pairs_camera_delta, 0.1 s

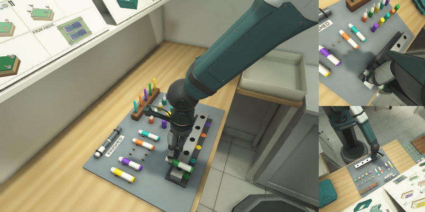R 39 162 570, -21 96 15, 36 -7 93, 3, tips 15 34 124, 16 61 125, 6 44 70. Camera 1383, -4 -73 -68

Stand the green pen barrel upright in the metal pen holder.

position x=+3 y=-11 z=-14 rotation rx=+2.5 ry=-8.3 rz=+5.8 grip=-3 thumb thumb_x=+1 thumb_y=+13 thumb_z=-4 index index_x=+2 index_y=-13 index_z=-4 middle middle_x=+0 middle_y=+0 middle_z=-3
